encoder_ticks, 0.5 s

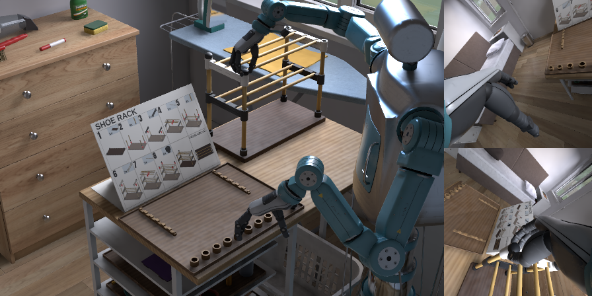R joints 86 82 -67 103 94 -67 -3, 467 -410 350, 1 0 -100, 92 40 1, 18, tips 15 29 124, 25 63 126, 5 63 125. L joints 22 28 3 127 28 -106 15, 443 311 233, 0 0 -100, -100 0 0, 96, tips 15 12 123, 21 -106 124, 4 -106 125. Torso joints 390. Base. Camera 556 1741 1362, -1 -85 -52, -100 1 0
3024,2981,1286,3218,3115,1283,2017,18,15,29,124,25,63,126,5,63,125,2298,2364,2083,3498,2371,846,2216,96,15,12,123,21,-106,124,4,-106,125,390,0,0,2048

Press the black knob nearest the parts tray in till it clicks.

3026,2978,1289,3215,3116,1275,2017,32,15,21,124,24,72,126,5,71,125,2299,2364,2083,3498,2371,845,2216,96,15,12,123,21,-106,124,4,-106,125,390,0,0,2048
